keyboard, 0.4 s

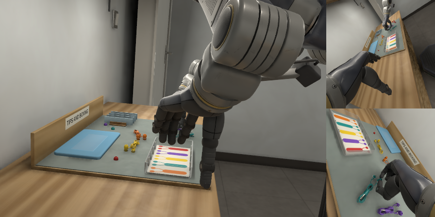R 48 286 1001, -3 100 -3, -84 -4 -54, 1, tips 17 34 107, 18 56 108, 7 44 71, -10 41 63, -22 40 57. L 55 168 456, -6 98 19, 30 20 -93, 96, tips 15 12 123, 21 -106 124, 4 -106 125, -13 -107 122, -28 -104 102. Base. Camera 313, 2 21 98, 100 -8 0

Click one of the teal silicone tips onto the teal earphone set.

R> a2 f3 x1
